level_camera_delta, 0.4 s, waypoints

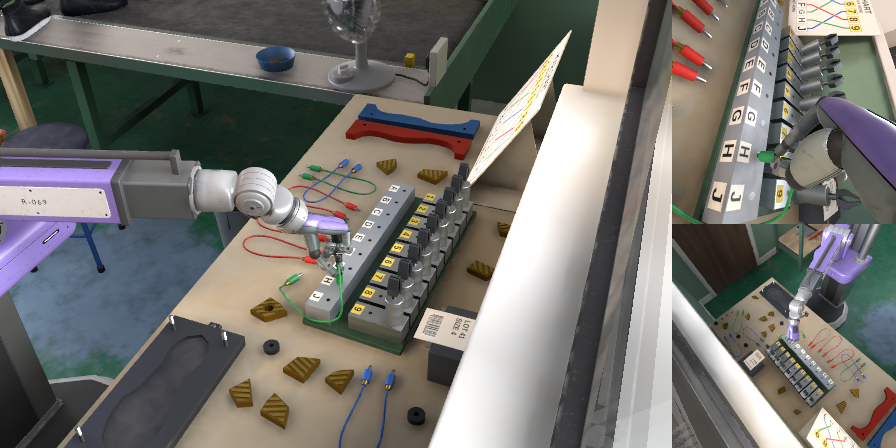R -37 874 999, 26 91 -34, 80 0 60, 0, tips 14 39 122, 17 55 121, 7 34 79, -8 28 67, -17 31 58. Base. Camera 962, -3 61 79, 100 4 0

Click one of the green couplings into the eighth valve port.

R499512500500500500500t502516494i502488496m500499494r500500496l501500499 B500500500
